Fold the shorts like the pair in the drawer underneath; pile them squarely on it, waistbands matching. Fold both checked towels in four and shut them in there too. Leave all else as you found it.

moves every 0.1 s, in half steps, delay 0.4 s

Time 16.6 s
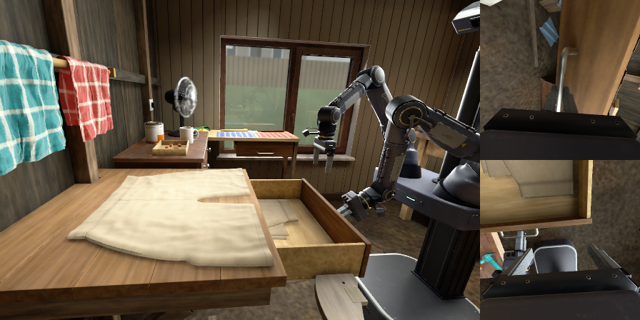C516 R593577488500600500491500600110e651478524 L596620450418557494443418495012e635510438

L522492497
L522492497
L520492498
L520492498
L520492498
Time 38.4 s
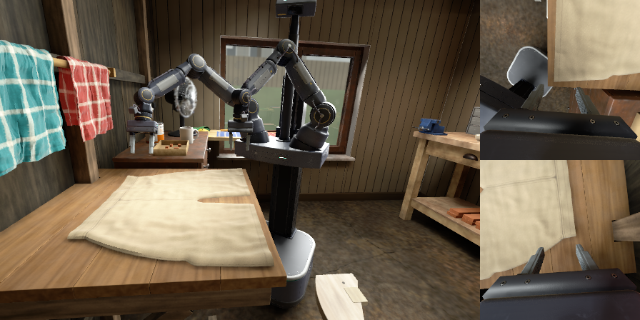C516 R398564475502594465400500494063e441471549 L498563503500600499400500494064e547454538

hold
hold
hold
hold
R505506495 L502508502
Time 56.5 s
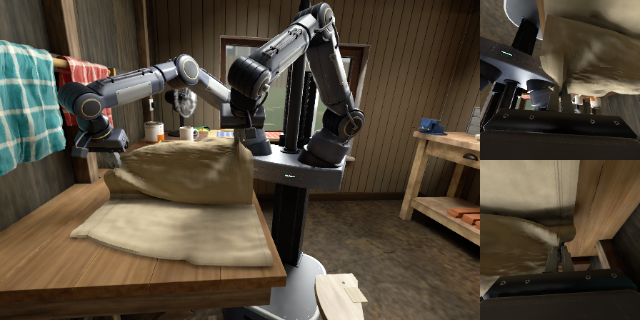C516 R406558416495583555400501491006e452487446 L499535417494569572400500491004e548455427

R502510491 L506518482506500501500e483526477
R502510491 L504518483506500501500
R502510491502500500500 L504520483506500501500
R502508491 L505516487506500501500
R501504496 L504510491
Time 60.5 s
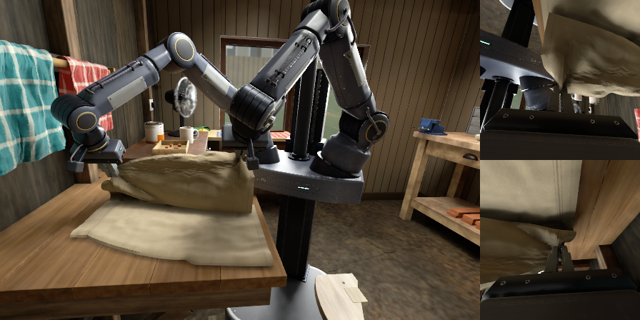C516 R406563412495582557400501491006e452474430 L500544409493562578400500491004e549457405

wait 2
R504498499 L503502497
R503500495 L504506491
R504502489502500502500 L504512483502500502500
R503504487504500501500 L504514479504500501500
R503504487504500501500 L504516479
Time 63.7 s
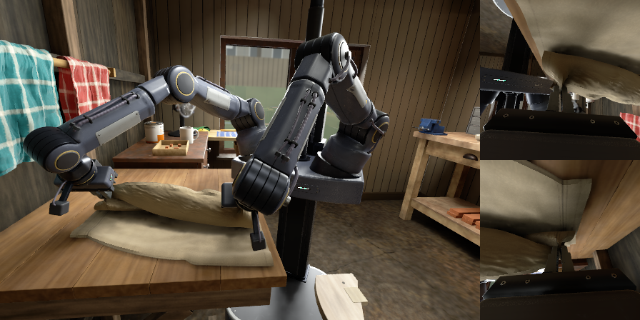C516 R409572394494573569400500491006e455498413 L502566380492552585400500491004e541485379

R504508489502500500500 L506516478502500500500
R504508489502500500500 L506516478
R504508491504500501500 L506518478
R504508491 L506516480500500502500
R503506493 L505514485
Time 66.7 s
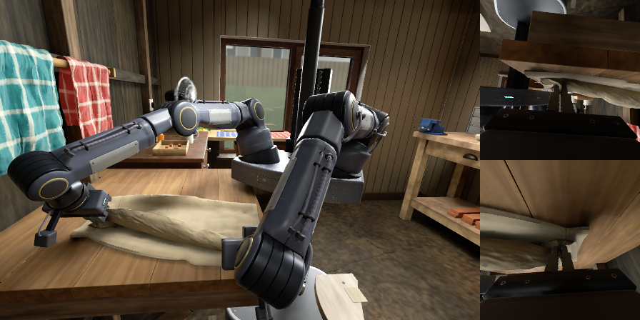C516 R410583382495576564400501491006e457519407 L504583361492550586400500491004e544511366

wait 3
R498496502500500500516 L508498500500500500519
R495496503500500500528 L515498501500500500531
R491498504 L516500501
R493498506 L515498501
L509498502
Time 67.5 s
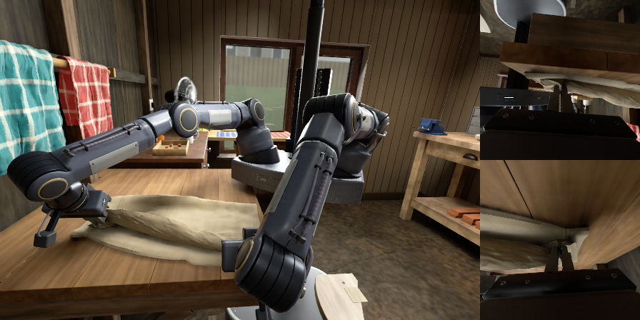C516 R410583382495576564400501491006e457521407 L504583360492550586400500491004e544511366

hold
hold
L502498502
R503496503
hold
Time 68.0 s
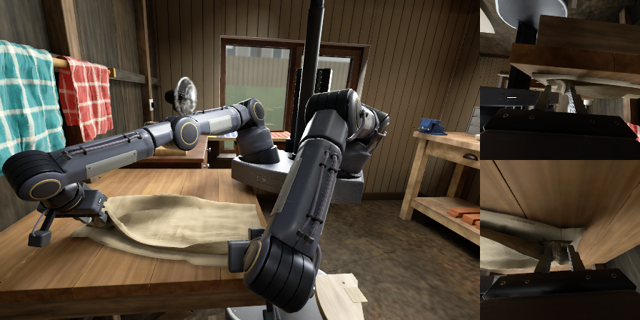C516 R408583382495576564400501491034e458528407 L506583360492550586400500491035e545509365

hold
Re495498503 Le500504498
Re495500505 Le500504498
Re493500506 Le500506500
R503498505500500500513 L504498501500500500513
R499498506 L509500502
R499496506500500502525 L513500501500500500525
R501496506 L515498501
L513498501
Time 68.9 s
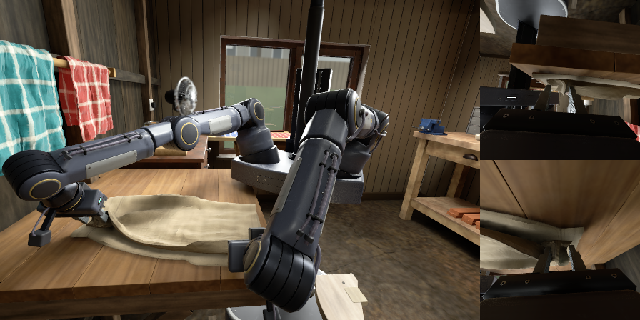C516 R408583382494576564400501491034e458528407 L507583360492550586400500491035e545509365

Re493500506 Le502500498
Re493500506 Le502504500
Re493500506 L502498502e502504498
Le496508499
hold
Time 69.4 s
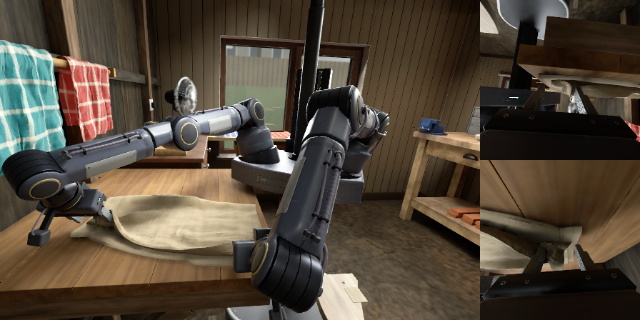C516 R407583382494576564400500491059e457528407 L509583360492550586400500491060e545508365

hold
R503500505500500500500
hold
hold
hold
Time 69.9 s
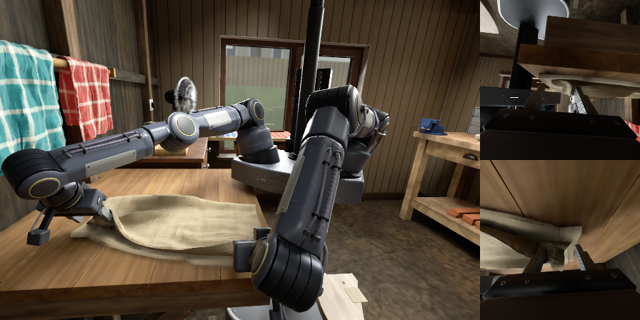C516 R407583382494576564400500491059e457528408 L509583360492550586400500491060e545508365

R500488502494500499500e475458516 L503488495496500499500
R500478500487500499500 L504476489492500500500
R502464500481500498500 L503464487487502499500
R503460497477500499500 L503458487485502499500
R501458496475500497500 L504456491484500499500
R502458498475500497500 L503456493479500498500
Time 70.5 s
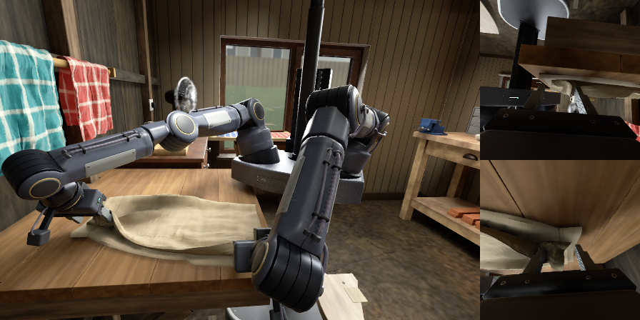C516 R406581382494578562400500491059e452520411 L509582359492551585400501491060e545505366

R504460501473500498500 L502458498477500497500
R505460505471500496500 L498458500473500498500
R506462511471500496500 L497460507471500498500
R508462517469500497500 L494458510471502498500
R511462522469502497500 L495460513473500498500
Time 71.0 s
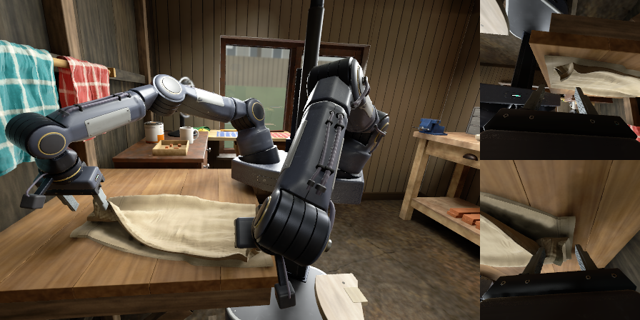C516 R406571381496589544400500491059e444498425 L509571356494564576400500491060e545490372

R511464524471500498500 L494464518473500498500e492446559
R511470522477500499500 L494470518477500499500
R508480517485500497500 L497478513485500499500
R506490507 L499488506492500500500
R504496501498500500500
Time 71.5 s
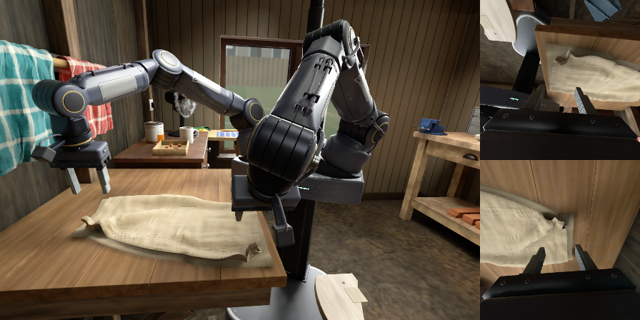C516 R408562385498598518400500491059e439480446 L508561358495581558400500491060e544473386

hold
hold
R503498503 L495508495494500499493
L487518488485500497479
L480528482477500497500
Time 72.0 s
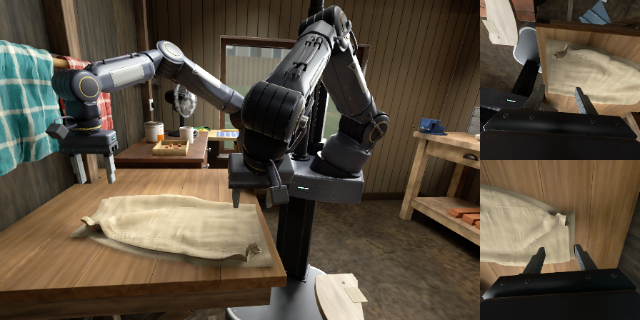C516 R409559387499600509400500491059e439477451 L506557361496587549400500491060e544468391

L475536479473500498472
L477542478469500499500
L480542482469500499489
L487540486471500498500
L492542490473500498500
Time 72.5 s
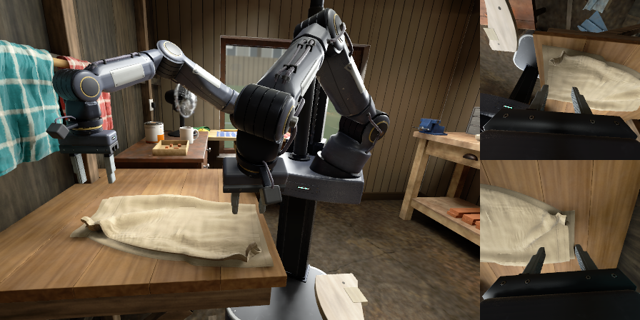C516 R409559387499600509400500491059e439477451 L503562358497592539400501491032e540470395

L494544493477500499500
L497546497481500498500e473524524
L500546498485500499500e474526520
L498546500485500499500
L502536500490500500500
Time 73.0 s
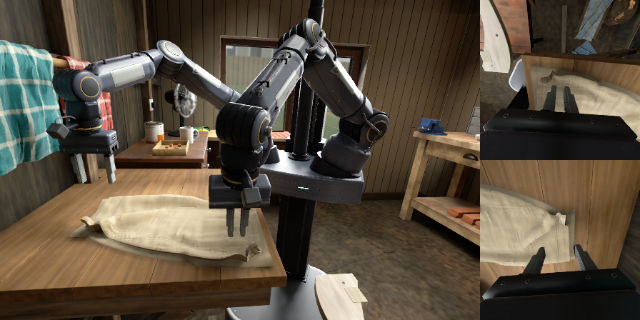C516 R409559387499600509400500491059e439477451 L498574354499599514400501491014e533474402

L503526503492500500500
L502512502
L500502502498500500497
hold
hold
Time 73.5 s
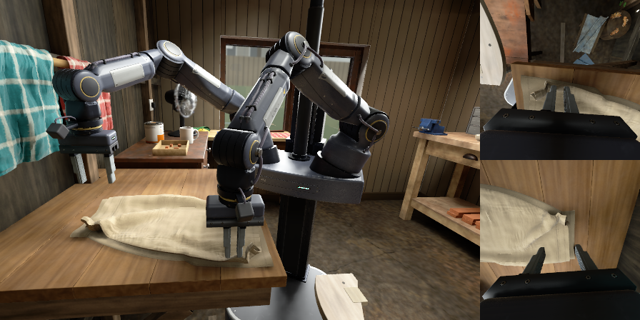C516 R409559387499600509400500491059e439477451 L497585353500600502400501491014e528479406

hold
hold
hold
hold
L502500502500500500503
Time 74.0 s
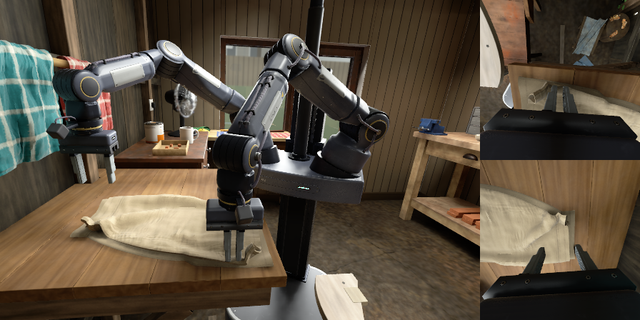C516 R409559387499600509400500491059e439477451 L497586353501600500400501491011e528479407

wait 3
L504500499500500500497
L504502499
hold
L502500502500500500496
hold
L502500502500500502503
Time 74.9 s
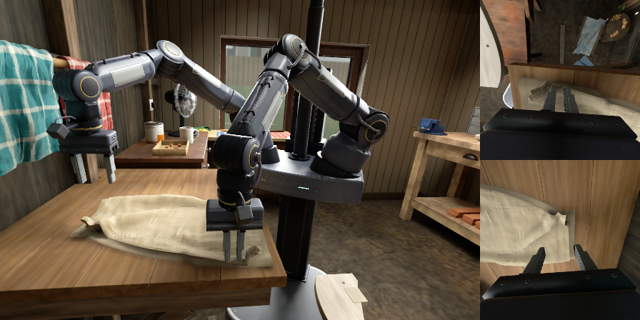C516 R409559387499600509400500491059e439477451 L497586353501600500400501491014e528479407

L502502502
hold
hold
hold
hold
hold
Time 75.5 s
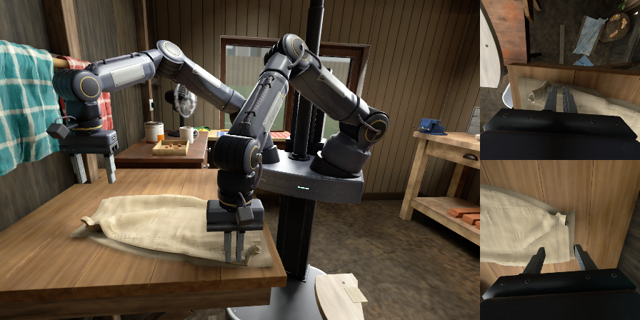C516 R409559387499600509400500491059e439477451 L497587353500600500400500491013e528479406

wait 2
L504500501500500500509
L508502500
L513502501500500500518
L513500501
L513500501500500500527
L513500501
L513500501500500500509
L513500501
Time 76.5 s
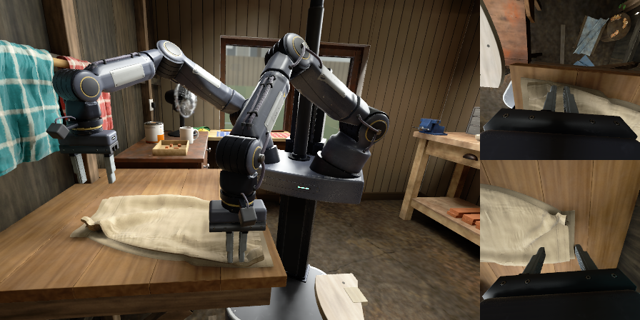C516 R409559387499600509400500491059e439477451 L499587353500600500400500491026e529479406

L513502501500500500509
L513502501
L513502501500500500509
L512500499
L512502499500500500509
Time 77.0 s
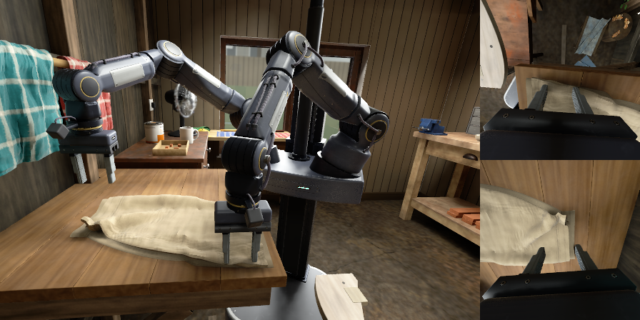C516 R409559387499600509400500491059e439477451 L502588353501600501400501491058e529477406

L513502501
L513502503500500500509
L515502501
L510502500
L506502501
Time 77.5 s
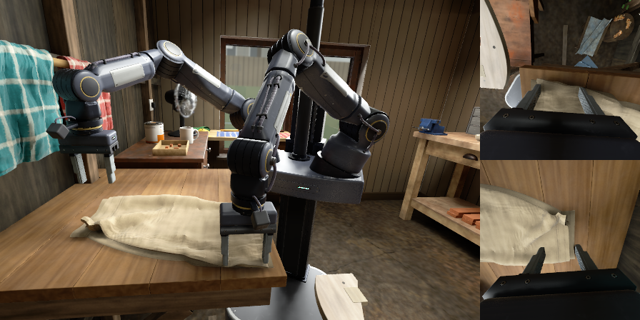C516 R409559387499600509400500491059e439477451 L504588353501600501400501491076e530477405

L504502501
hold
hold
hold
R500510502498500498500 L504488501500500500496
R497522503495500497496 L504474501500500500490
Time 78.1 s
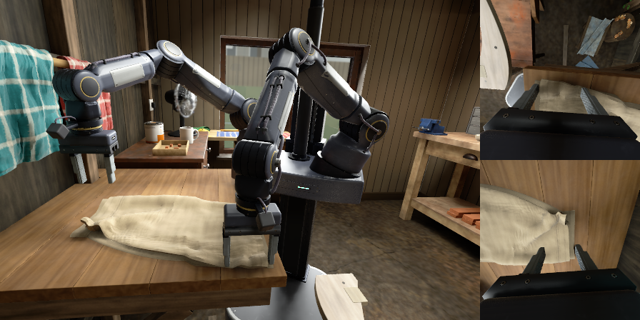C516 R409559387499600509400500491059e439477451 L506589353500600501400500491085e531476405

R493534506491500496500 L502460502
R493540506490500494494 L500450502498500500493
R495536505490500494500 L502454502
R498528502493502495500 L504462499
R500520502 L506470499
R500518502498500500500 L508472498500500500496
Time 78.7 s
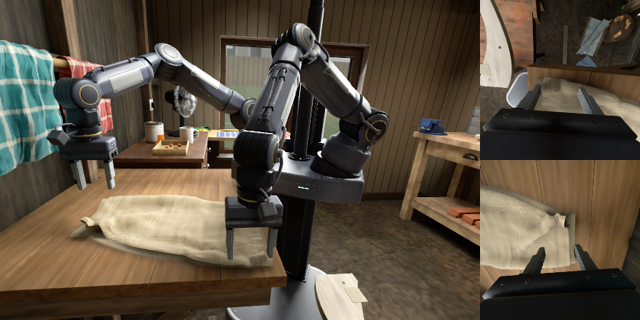C516 R408565388502600504400503491059e437480453 L506582354500600500400500491069e533472407

R500516502 L510476498
R500514502 L514476497
R502514502 L518478496
R502514502 L519478494500500500497
R500512502 L523478493
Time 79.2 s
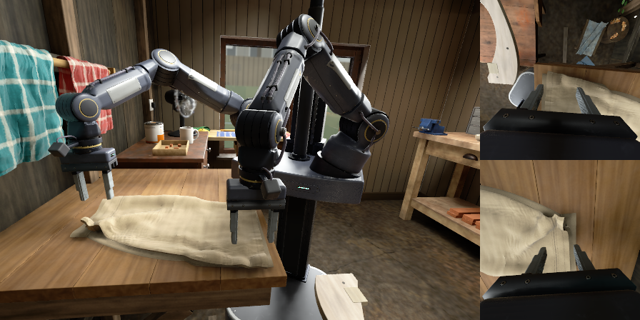C516 R407572388504600500400504491053e435483454 L508573353500600500400500491065e536467409

R500510502 L527478492
R502512502 L530478489
R502512502 L532480489500500500497e512490497
R500512502 L534480488
R500510502 L537482490
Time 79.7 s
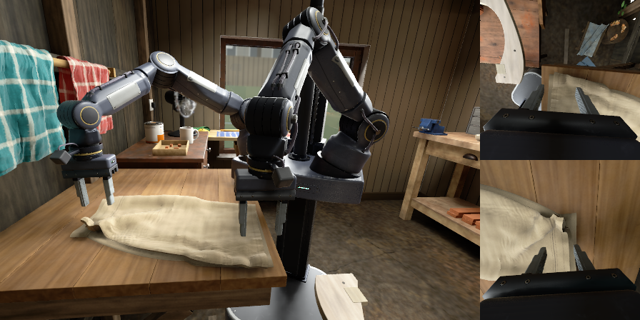C516 R406576389504600500400504491053e434485454 L512568351500600500400500491062e540463409

R502508502 L542484487
R502508502 L546484484500500500496
R502508502 L548484483
R500506502 L548484485
R500506502 L551484483
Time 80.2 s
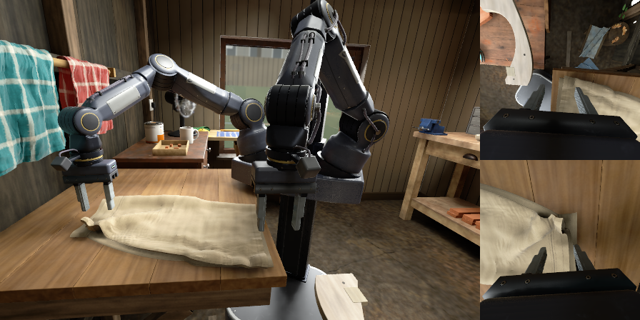C516 R406579389504600500400504491053e434486453 L521563348500600500400500491059e545459408

R502506502 L555486482500500500496
R502506502 L557488479
R502504502 L559490479e521492485
R502504502 L565490478e521494483
R502504500 L565490478500500500497
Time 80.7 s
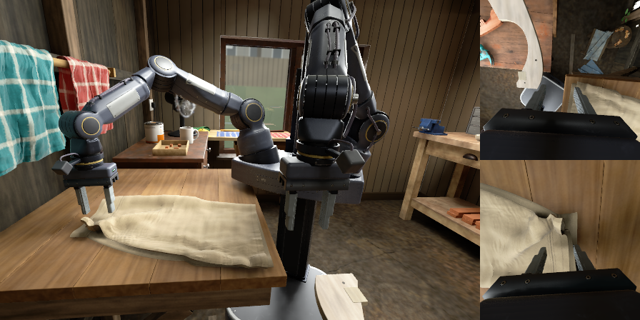C516 R406582389504600500400504491053e433488453 L535559343500600500400500491051e552455404

R502502500 L567492477
R502502500 L571492476
L575494476
R500500502 L576494473500500500496
L576496473
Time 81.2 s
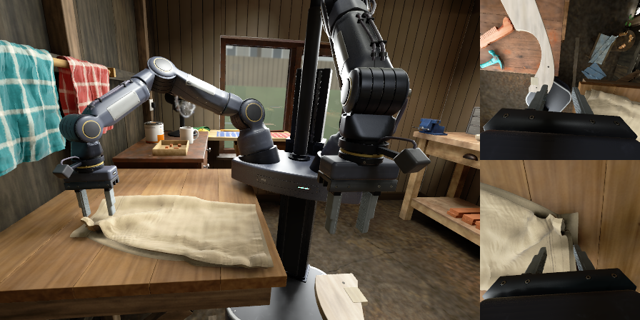C516 R406584389504600500400504491053e433489452 L550557337500600500400500491048e559452400

R502500502 L576496473
L563496478
L544498486
L525500493e500504492
hold
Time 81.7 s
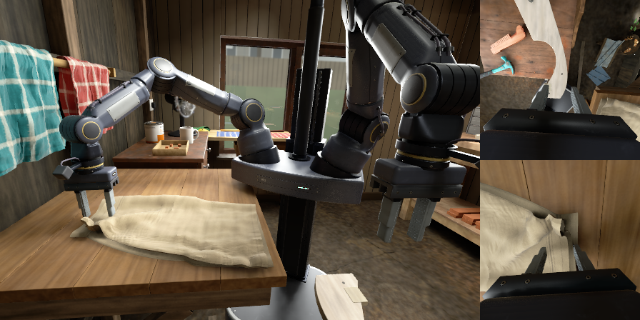C516 R406584389504600500400504491053e433489452 L571556329500600500400500491044e569450393

hold
hold
hold
R502502502
R502504502
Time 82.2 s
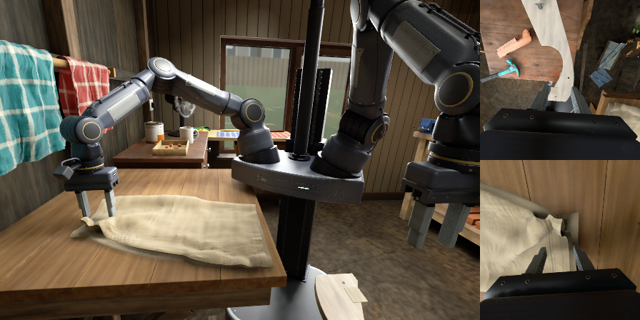C516 R406584389504600500400504491053e433489452 L575556328500600500400500491044e571451391

R502506502
R502506502 L502498502
R502506502
R502506502
R502506502
R502506502
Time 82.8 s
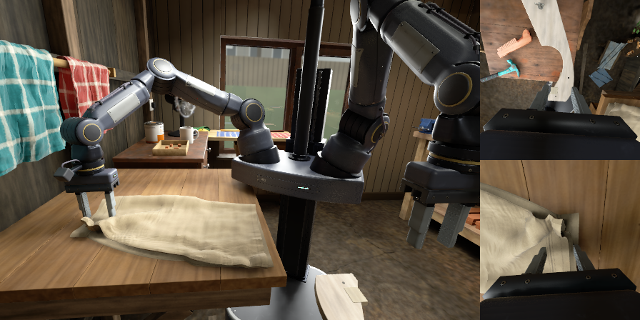C516 R406586389504600500400504491053e432490452 L575556328500600500400500491044e571451391

R502506500
R502506500
R502506502500500500497
R502504502500500500496
R502506502500500500508
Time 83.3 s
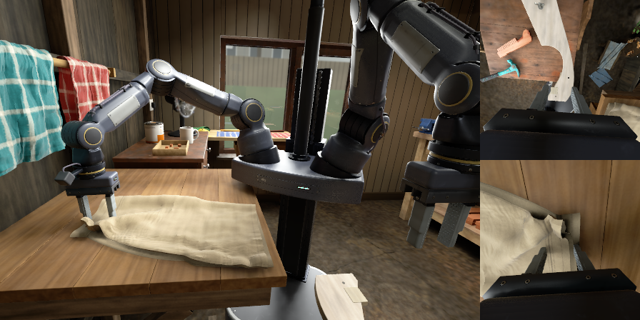C516 R406588389504600500400504491053e432491452 L575556328500600500400500491044e571451391

hold
hold
hold
hold
hold
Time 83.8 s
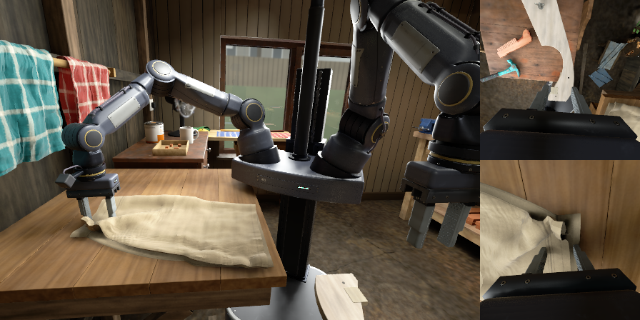C516 R406589389504600500400504491049e432491451 L575556328500600500400500491044e571451391

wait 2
R504504501500500498495
R507504503
R509506502500500498490
R511506502
R513504503500500498490
R513504503500500498493
R513506503502500498490
R513504503502500498490
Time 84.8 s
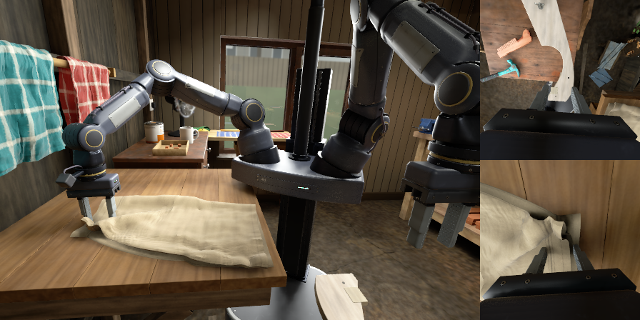C516 R407589389504600500400504492042e432491451 L575556328500600500400500491044e571451391

R513504503500500498490
R511506502500500498490
R511506502500498500490
R513506503502498500490
R513504503502500498490
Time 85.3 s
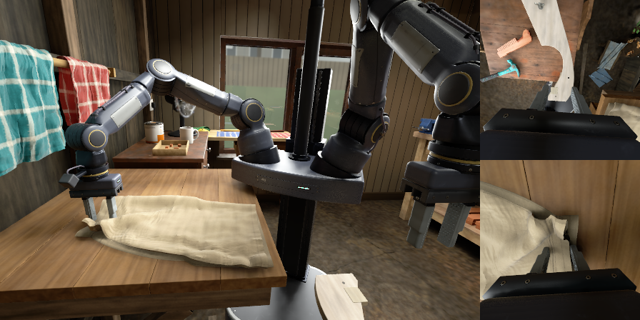C516 R408589389504600500400504492032e432490452 L575556328500600500400500491044e571451391

R509504502500500498490
R506506501500500498490
R506506501500500498490
R504506501500500500493
R505506503500500500493
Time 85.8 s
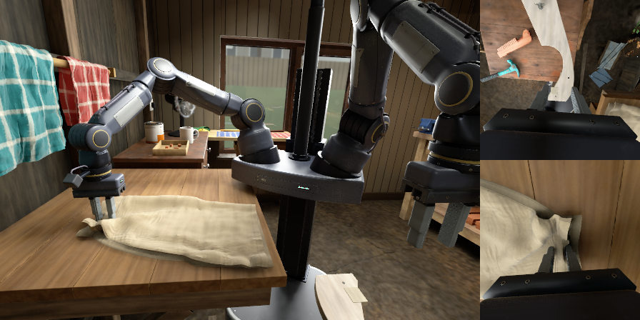C516 R410589389504600500400504491022e433489452 L575556328500600500400500491044e571451391

hold
hold
R502504502
hold
R502506502
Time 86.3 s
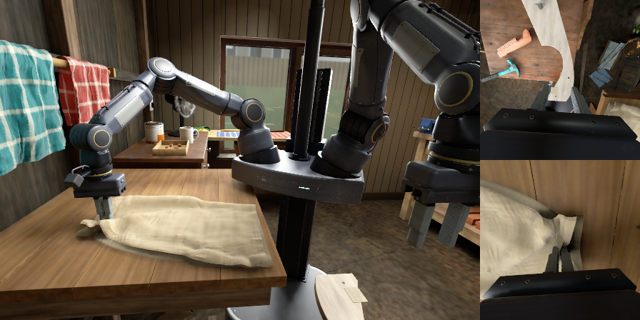C516 R410589389504600500400504491005e433489452 L575556328500600500400500491044e571451391

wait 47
R505496503
R509492502
R515484503
R517476502
R519470502
R519472502
R519472502502500500500
R519472502
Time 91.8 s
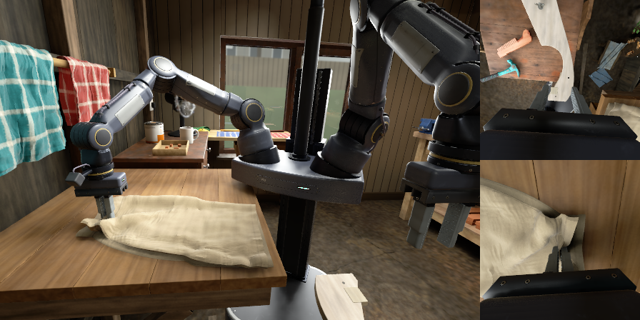C516 R412587390504600500400504491005e434486453 L575556328500600500400500491044e571451391

R517472502
R517474504
R513478503
R511484502
hold
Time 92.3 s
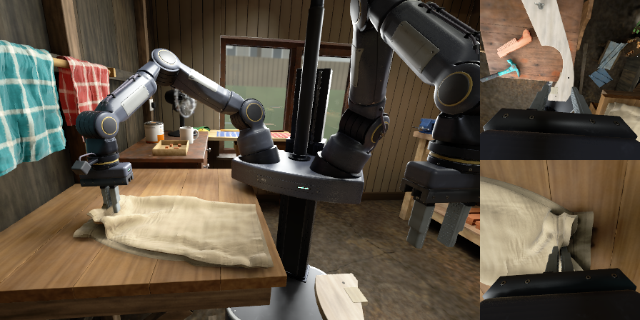C516 R417579390504600501400504491005e436481454 L575556328500600500400500491044e571451391

R504496501
hold
hold
R498504500
R494510501
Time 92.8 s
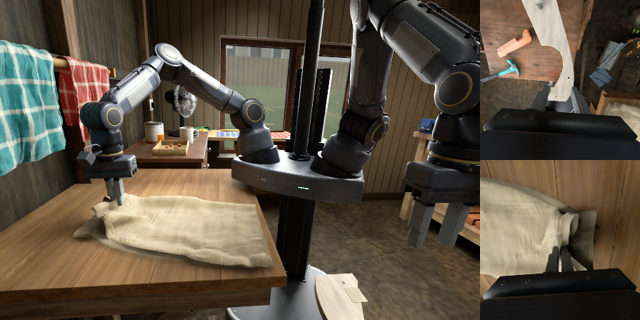C516 R419576390504600501400505491005e437478455 L575556328500600500400500491044e571451391

R492518500
R490522500500498498500
R490524500
R490524500
R490524500
